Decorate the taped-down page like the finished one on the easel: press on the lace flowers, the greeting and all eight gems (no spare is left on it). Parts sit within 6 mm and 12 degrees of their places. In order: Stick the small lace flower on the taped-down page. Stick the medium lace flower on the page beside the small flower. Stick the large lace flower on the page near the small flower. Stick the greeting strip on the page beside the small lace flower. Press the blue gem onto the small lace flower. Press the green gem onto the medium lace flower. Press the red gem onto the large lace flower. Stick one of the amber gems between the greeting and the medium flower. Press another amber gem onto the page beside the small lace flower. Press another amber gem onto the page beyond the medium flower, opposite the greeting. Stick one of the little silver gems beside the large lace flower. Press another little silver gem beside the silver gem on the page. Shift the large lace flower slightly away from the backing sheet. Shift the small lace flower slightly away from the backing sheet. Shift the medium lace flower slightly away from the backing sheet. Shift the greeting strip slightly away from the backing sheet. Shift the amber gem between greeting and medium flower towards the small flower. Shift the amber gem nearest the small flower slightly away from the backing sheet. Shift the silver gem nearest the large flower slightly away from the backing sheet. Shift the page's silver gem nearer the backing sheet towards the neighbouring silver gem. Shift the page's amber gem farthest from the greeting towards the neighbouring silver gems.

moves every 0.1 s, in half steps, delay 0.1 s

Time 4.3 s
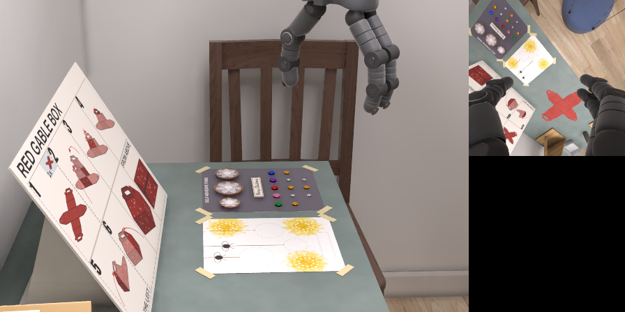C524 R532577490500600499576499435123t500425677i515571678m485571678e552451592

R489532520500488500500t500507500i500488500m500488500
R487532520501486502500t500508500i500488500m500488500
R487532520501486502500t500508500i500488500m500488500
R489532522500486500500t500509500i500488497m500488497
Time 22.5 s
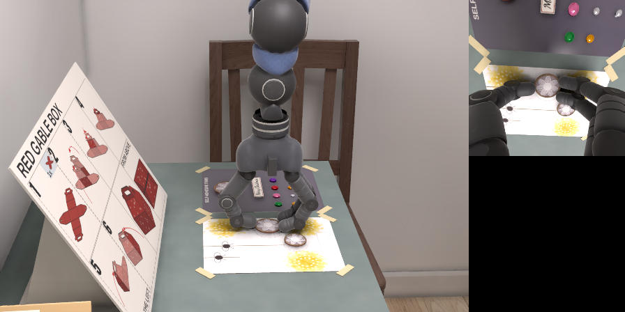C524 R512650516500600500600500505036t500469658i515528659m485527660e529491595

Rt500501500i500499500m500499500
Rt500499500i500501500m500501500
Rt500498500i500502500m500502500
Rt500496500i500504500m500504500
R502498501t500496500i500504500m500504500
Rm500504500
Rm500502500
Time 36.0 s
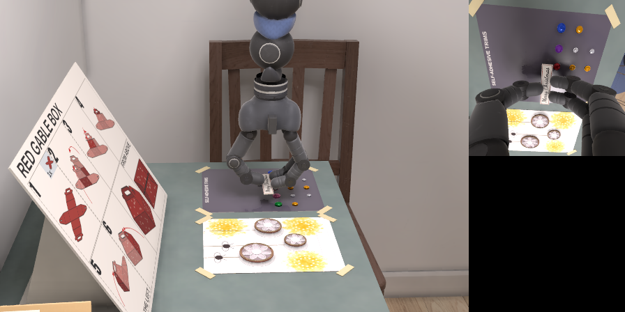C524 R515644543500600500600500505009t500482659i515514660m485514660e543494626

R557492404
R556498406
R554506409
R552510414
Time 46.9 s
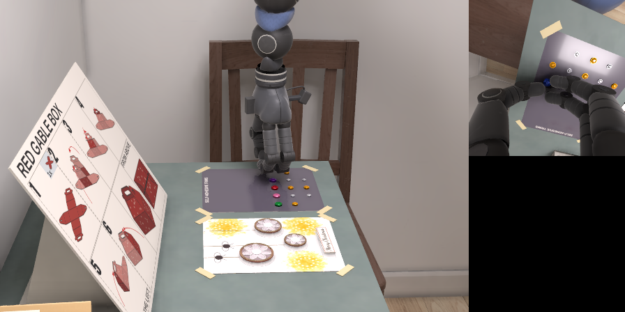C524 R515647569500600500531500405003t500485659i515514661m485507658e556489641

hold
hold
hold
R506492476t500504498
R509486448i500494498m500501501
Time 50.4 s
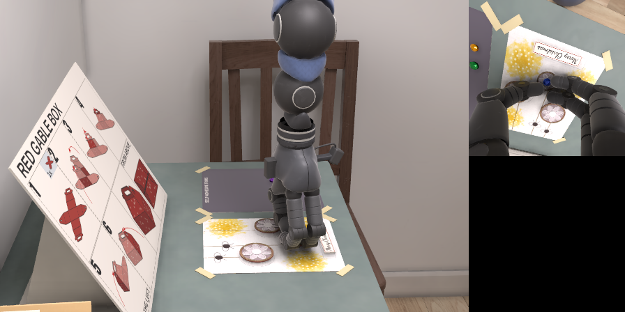C524 R522649504500600500531500405008t500483659i515516661m485511659e527489584

hold
Ri500501499m500503500
Ri500500499
hold
R502490499
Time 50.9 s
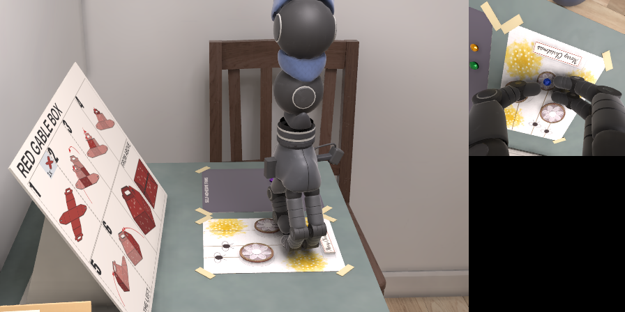C524 R522649504500600500531500405018t500478659i515520660m485519660e527489584

R505482497
R514486484
R524494473
R519506478
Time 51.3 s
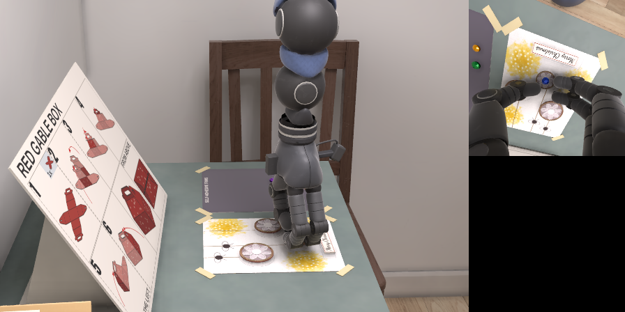C524 R523647502500600500531500405019t500478659i515520660m485519660e527488583

R508512492
hold
Rt500500501
R502502499
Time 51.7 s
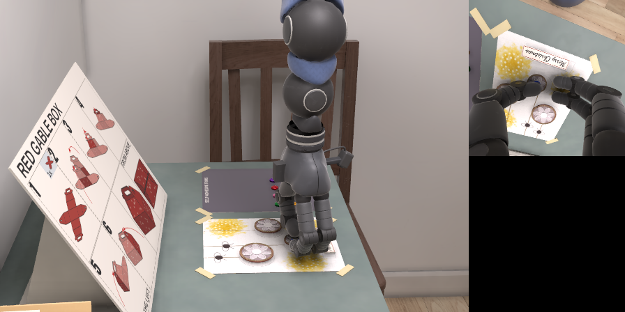C524 R525649500500600501531501405018t500479658i515520660m485519660e526488579

hold
R502500499
R502492499t500499502
R501482504
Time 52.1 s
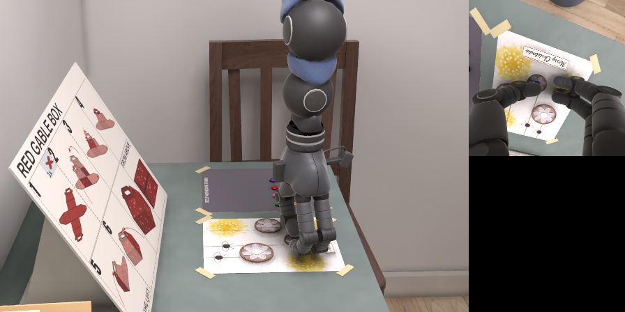C524 R525649499500600501531501405018t500479658i515520660m485519660e526488579

R497478521
R493478543500498500500
R488480565500494500500t500501499
R485484583500494500500
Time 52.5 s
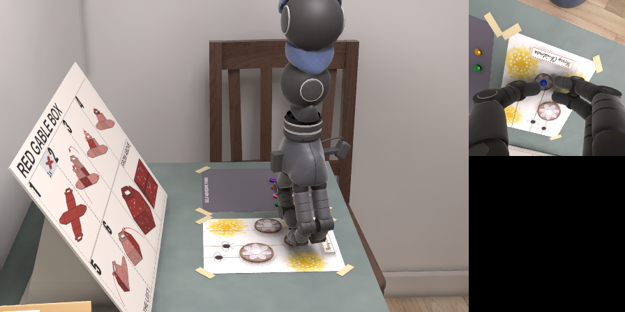C524 R524645504500600500531500405019t500478659i515520660m485520660e528487586

R482492590500494500500
R483500591500494500500
R483510583502494501500
R485516574502494501500
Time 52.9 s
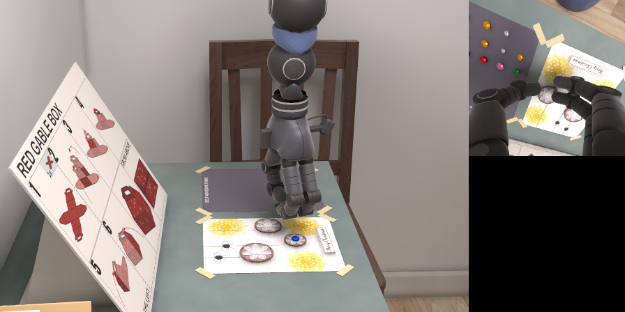C524 R520644523500600499536499407018t500479658i515520660m485520660e534491608

R488520555
R495518536
R499510519
hold
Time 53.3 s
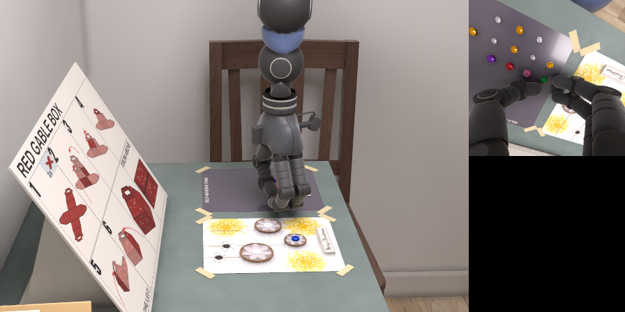C524 R517648535500600499538499408018t500479658i515520660m485520660e538497620

hold
hold
R502502499
R500508500
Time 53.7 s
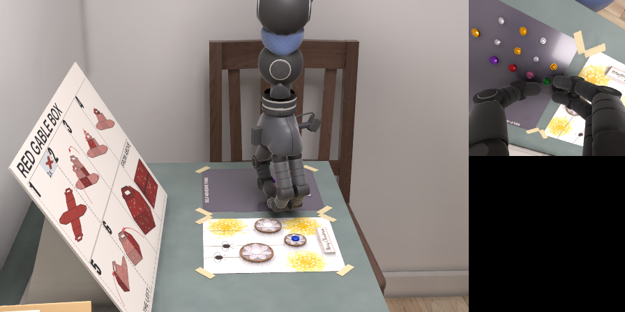C524 R517649536500600500538500408018t500479658i515520660m485520660e538497620

R500510500
R502506499
R502500499
hold
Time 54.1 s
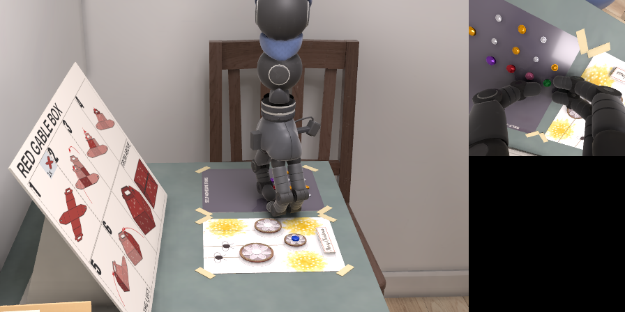C524 R517651536500600500538500408018t500479658i515520660m485519660e537498619

hold
R502496499
R499494498
R500496500
R502500499500498500500
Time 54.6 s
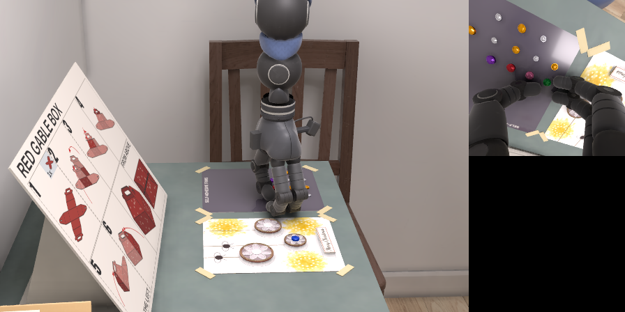C524 R516651536500600500538500408018t500479658i515520660m485519660e537498619

hold
hold
Rt500504500i500496500m500496500
hold
Rt500504500i500496500m500496500
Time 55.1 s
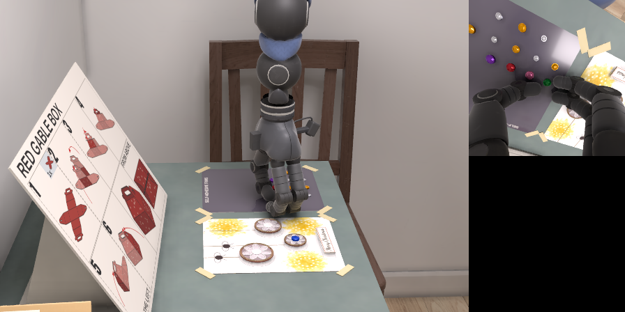C524 R516651536500600500539500408016t500480658i515519660m485519660e537498619

Rt500503500i500496500m500496500
Rt500503501i500496501m500496501
Rt500503501i500496501m500496501
Rt500503500i500501500m500496500
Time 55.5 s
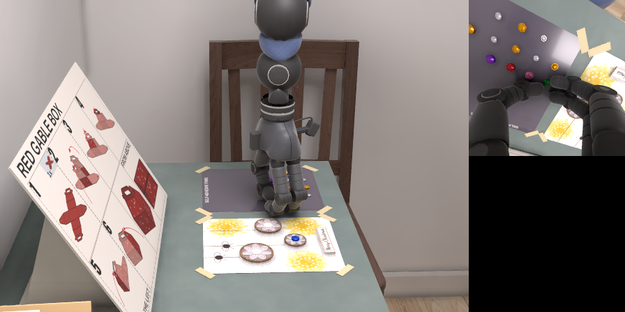C524 R516651536500600500539500408007t500484658i515514660m485514660e537498619

Rt500499500m500495500
Rt500500499i500499499m500500499
Rt500502499i500496499m500499499
Rt500504498i500495499m500499499
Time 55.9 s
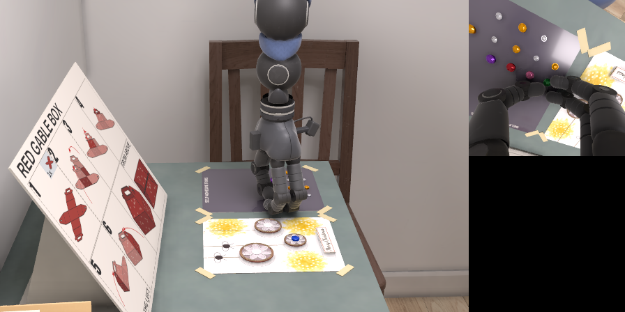C524 R516651536500600500539500408004t500485658i515514660m485510659e537498619

Rt500505498m500498499
Ri500495498m500498499
Ri500494498m500498499
R502496499t500505497
hold
R504494499
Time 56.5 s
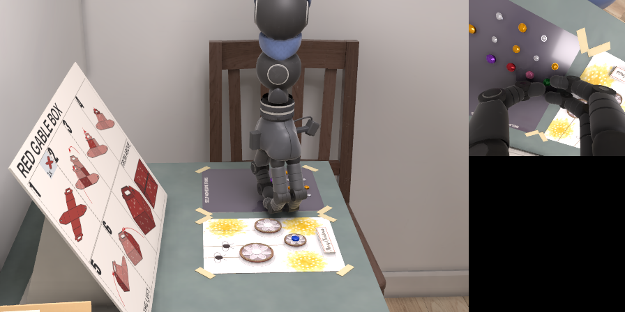C524 R516651536500600500539500408002t500486659i515514661m485507658e537498619

R504492501
R502492501
R502490499i500492496
R502486499
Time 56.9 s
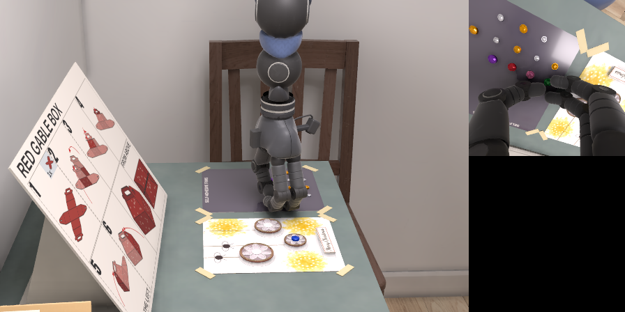C524 R516650536500600500539500408002t500486658i515515661m485507658e538497620

R502482499
R504480499
R504484499
R502492501
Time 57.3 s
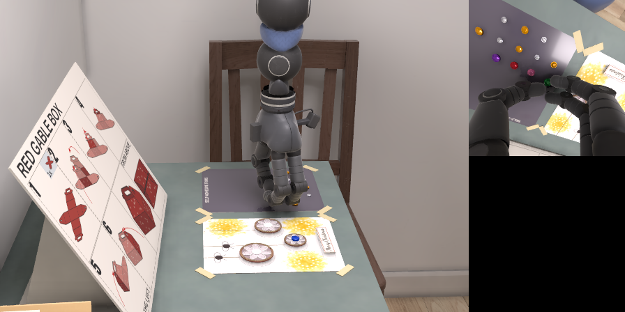C524 R517647536500600500539500408002t500486658i515515661m485507658e539496621

hold
hold
R497490474t500504499
R489484445t500503499i500493496
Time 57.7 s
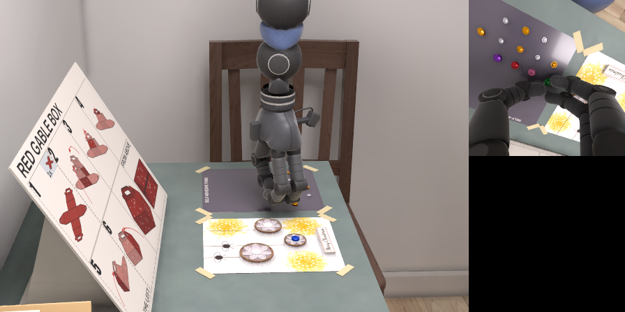C524 R516646536500600500539500408002t500486658i515515661m485507658e539496621

R481488420t500502499m500501500
R481498414t500502499i500494496m500501501
R485510429
R492516453t500502499i500495497m500501501
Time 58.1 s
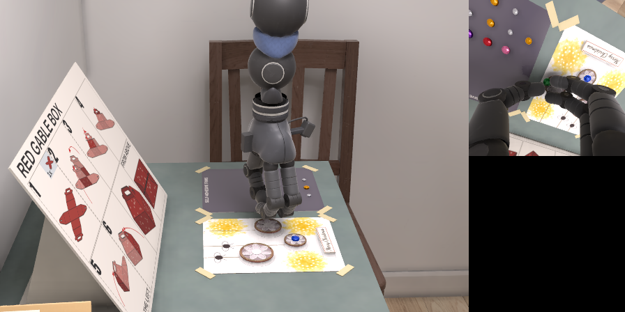C524 R512646519500600501539501408003t500485659i515514661m485508658e532490603

R497512480
R501506496i500496498
R504502499
R504502499
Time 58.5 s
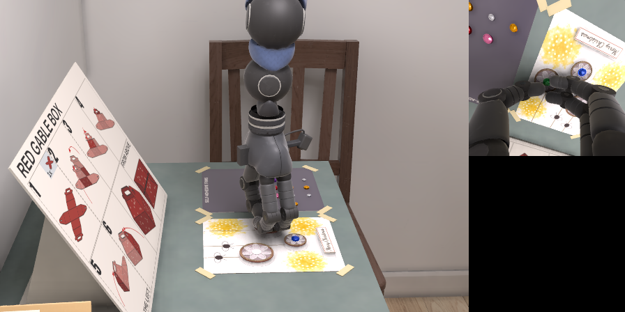C524 R511649515500600500539500408003t500485659i515514660m485508659e529491596

hold
hold
hold
Rt500502499i500497499
Rt500501500i500499500
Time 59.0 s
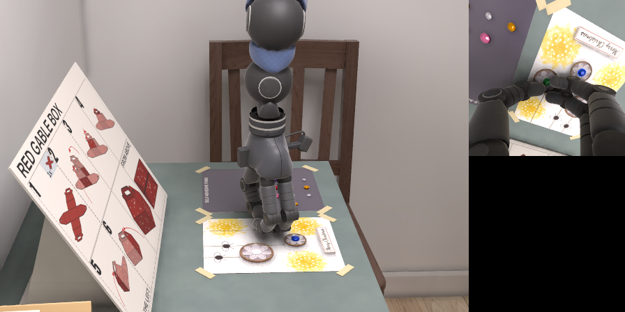C524 R511649515500600500539500408003t500485659i515514660m485508659e529491596

Rt500499500i500501500m500501500
Rt500497500i500502500m500503500
Rt500496500i500504500m500504500
Rt500494500i500506500m500510501
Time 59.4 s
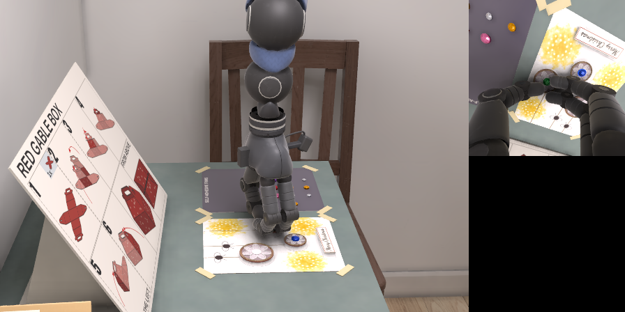C524 R511649515500600500539500408005t500484660i515514660m485509659e529491596

Ri500504500
Rt500497499
Rt500499499
hold
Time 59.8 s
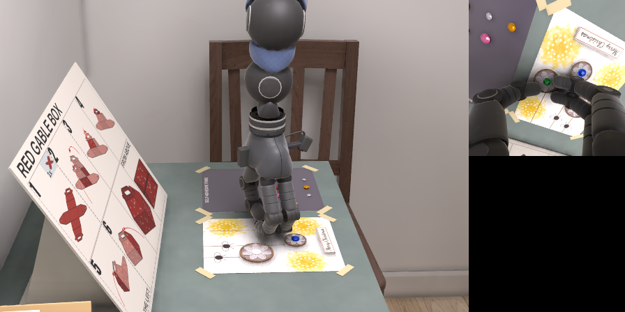C524 R511649515500600500539500408017t500479659i515519661m485518660e529491596

R502496499m500501500
R502488499
R506482498
R517486487
R524494475
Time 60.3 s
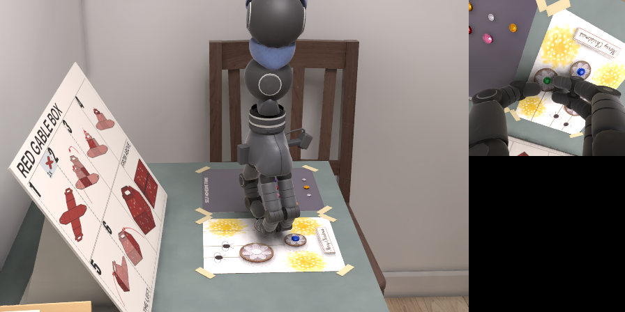C524 R511648515500600500539500408018t500478659i515519661m485520660e530491596

R519506478
R508512492
R502510501
Rt500500501
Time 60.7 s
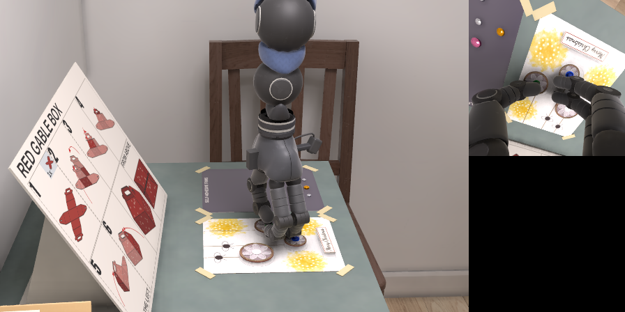C524 R514649511500600500539500408018t500479658i515519661m485520660e528490592

hold
Rt500499502
R502500499t500499503
R502490499
R501482504
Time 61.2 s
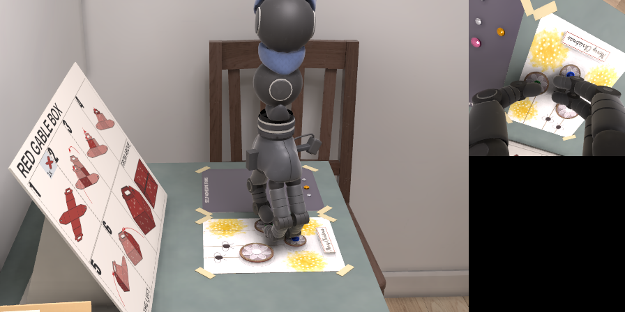C524 R514649511500600500539500408017t500479657i515519661m485520660e528490592

R502478524500502500500
R505478550500504500500t500500499
R505480573500504500500
R505482588500506500500
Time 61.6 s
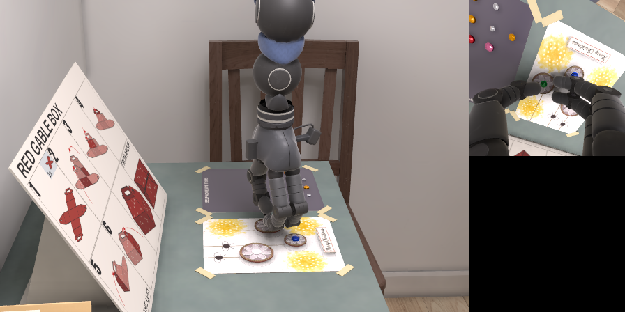C524 R514645516500600500538500407018t500478660i515519661m485520660e531490600

R504488586500506500500
R506496577
R505502573502504501500
R506510577502506501500e532500551
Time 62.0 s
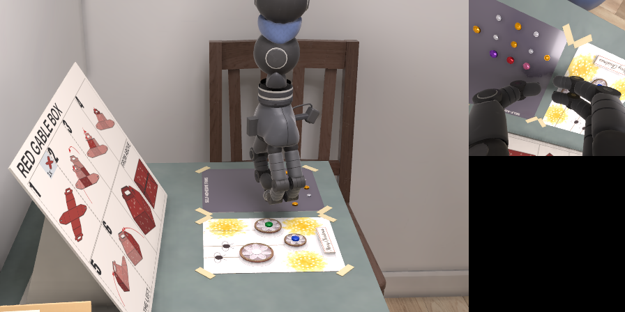C524 R515643534500600499535499406018t500479659i515519661m485520660e539496622

R507518579502506499500e530470527
R503520565e521476515
R503518543502502501500
R502510522
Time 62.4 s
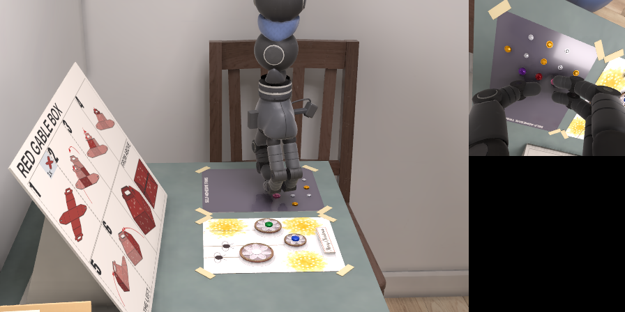C524 R516647550500600499531499405018t500479659i515519661m485520660e546493630

hold
R502498499
hold
hold
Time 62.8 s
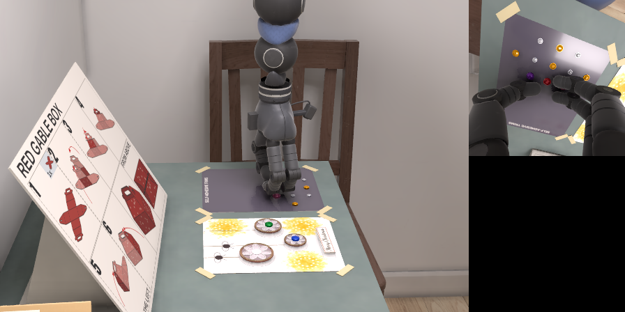C524 R516649553500600500531500405018t500479659i515519661m485520660e547493631

R502502499
R502508499
R502508499
R500506500
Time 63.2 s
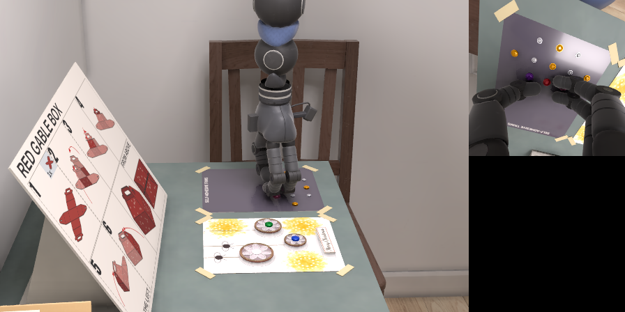C524 R516650553500600500531500405018t500479659i515519661m485520660e546494631

hold
Ri500501500
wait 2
Rt500505500i500495500m500495500
hold
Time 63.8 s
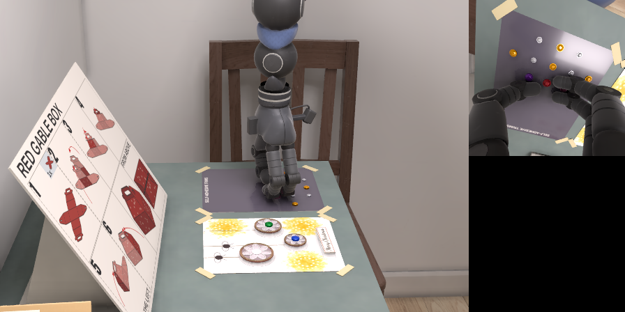C524 R516651553500600500531500405018t500479658i515519660m485519660e546495631

R502498499500502500500
Rt500503500i500495500m500496500
Rt500503500i500496500m500496500
Rt500503500i500496500m500496500
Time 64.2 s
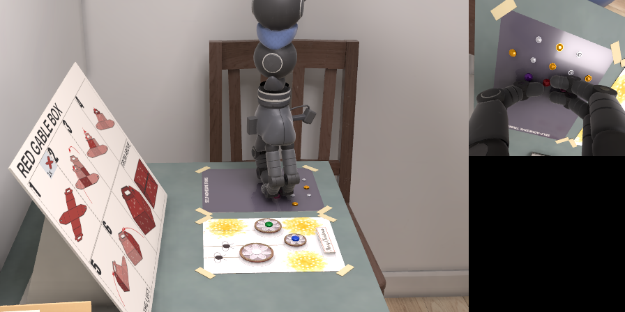C524 R516651553500600500530500405008t500484658i515514660m485515660e546495631

Rt500498500i500501500m500496500
Rm500496501
Rm500496501
Rt500503500i500498500m500501500
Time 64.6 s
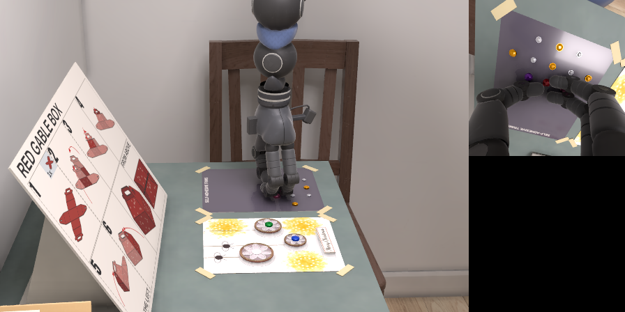C524 R516651553500600500530500405006t500483658i515513660m485510660e546495631

Rt500505499i500496499m500500499
Rt500507497i500495498m500499498
Ri500495498
Ri500494498
R502496499
R502494499
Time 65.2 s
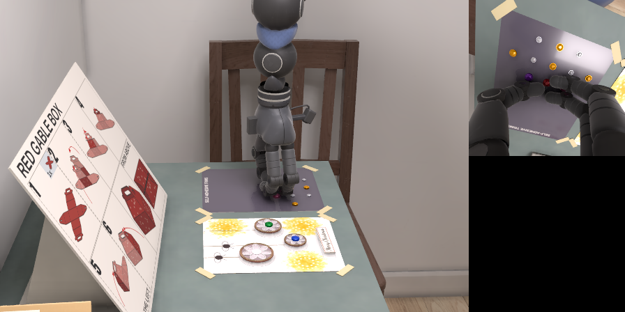C524 R516651553500600500530500405003t500485658i515514660m485508658e546495631

R504494499
R504492499
R502490501
R502488501t500504499i500492496m500499500
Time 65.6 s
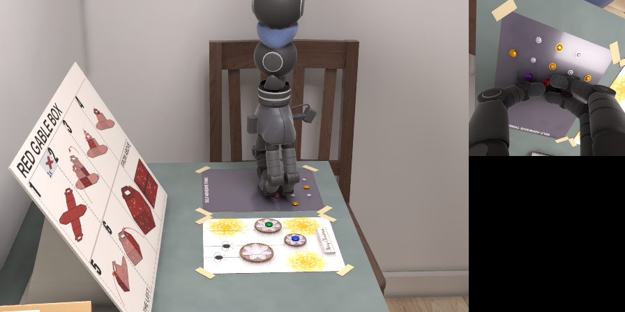C524 R516650553500600500530500405003t500486658i515514661m485507658e546495631

R502484499
R502478499
R504480499
hold
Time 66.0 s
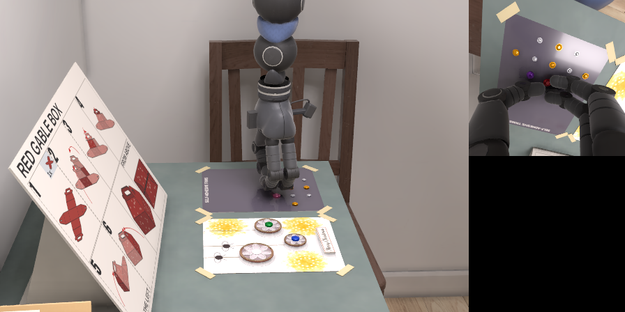C524 R516648553500600500530500405002t500485659i515514661m485507658e547493631

hold
hold
hold
R498490478
R494486454t500504498i500493496m500500501
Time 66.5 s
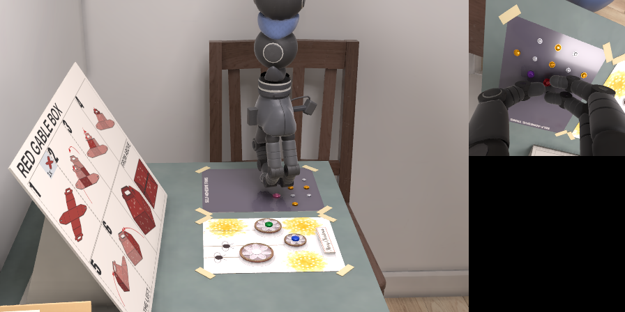C524 R516647553500600500530500405002t500485659i515514661m485507658e548492632

R491484436t500503499i500494497m500501501e468518465
R491484426
R489486418
R487488412t500503498
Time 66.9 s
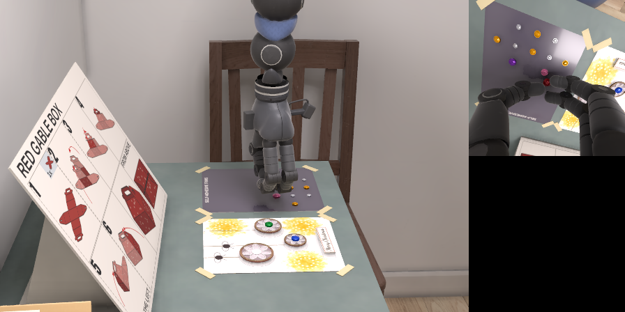C524 R514644540500600500530500405003t500485660i515514661m485507659e541493623

R488490408t500502498i500495497
R487494406
R487500406m500501500
R485504407
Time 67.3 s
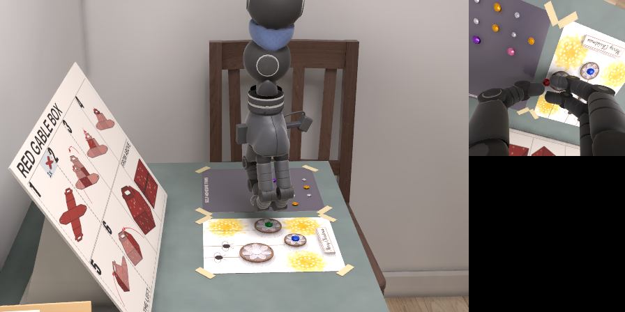C524 R510643521500600501530501405003t500485660i515513661m485507659e533488602

R486506410
R488508416
R492512432498498501500
R495514452
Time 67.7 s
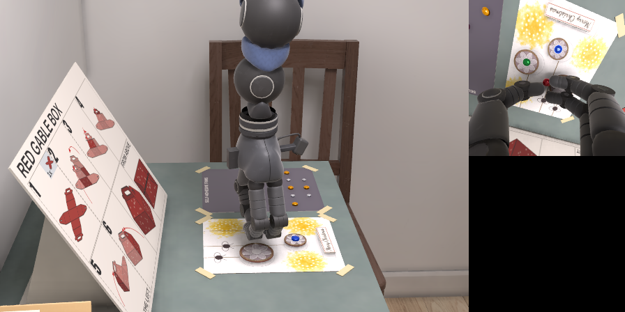C524 R507645501500600501530501405003t500484659i515513661m485508659e527486580

R497514474
R500510492
R500504500
R502502499
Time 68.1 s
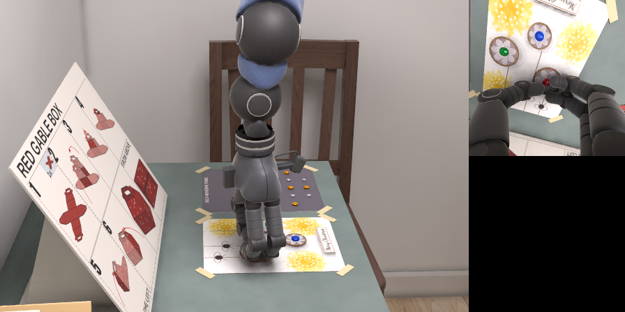C524 R505648494500600501531501405003t500484659i515513661m485508659e525488572

hold
hold
hold
hold
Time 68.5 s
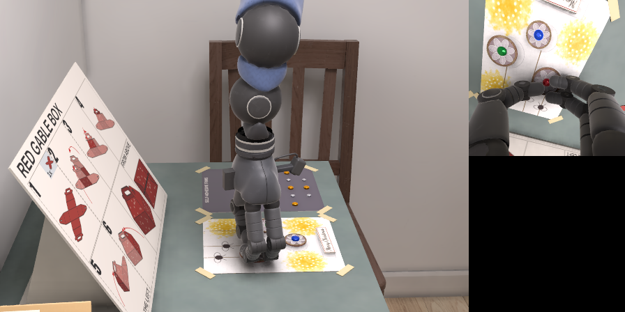C524 R505649494500600500531500405003t500484659i515513661m485508659e525488572

R501496504
R502498506t500502499i500497498
Rt500501499i500499499
Rt500499500i500501500m500501500
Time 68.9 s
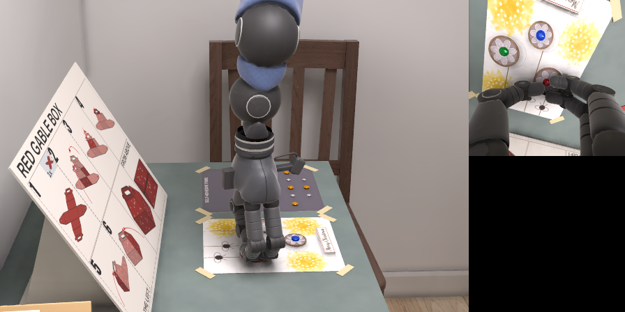C524 R505649495500600500531500405003t500485659i515513661m485508659e525488573

R502496499t500497500i500502500m500503500
Rt500496500i500504500m500504500
Rt500494500i500506500m500508500
Rm500509501
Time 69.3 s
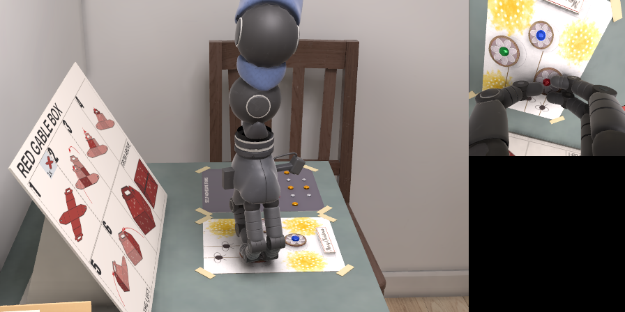C524 R505649494500600500531500405009t500482659i515516661m485511659e525488573

Rt500498500
hold
Rt500500499
Ri500500499
R502488499
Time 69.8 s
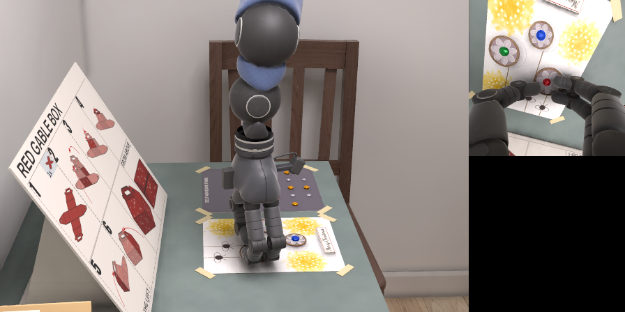C524 R505649495500600500531500405018t500479659i515520661m485519660e525488573

R505482497
R514486484
R522494473
R517504479
